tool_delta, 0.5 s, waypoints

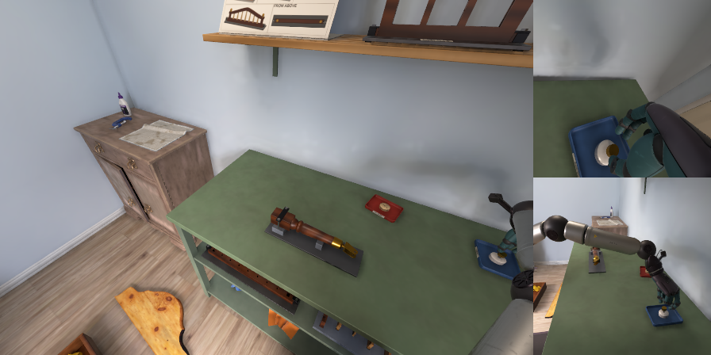R 817 637 403, 0 100 0, 99 0 13, 32, tips 15 23 124, 24 70 125, 6 70 125, -10 40 66, -21 39 59. Base. Camera 706, 0 63 78, 100 0 0

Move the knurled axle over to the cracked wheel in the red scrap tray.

R500499513500500500501t500500500i500501500m500500501r500500500l501500500 B500500500
